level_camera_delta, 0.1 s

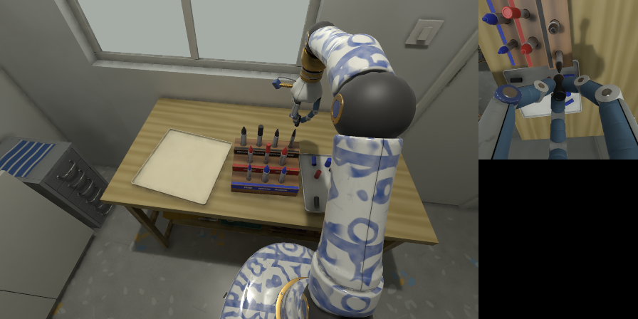R 198 488 553, 0 100 0, 69 0 73, 10, tips 0 -12 146, 12 7 146, -11 6 147. Base. Camera 751, 0 79 61, 100 0 0

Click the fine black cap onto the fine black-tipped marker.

R499501502500500500490t500509496i488493493m512494493 B500500500
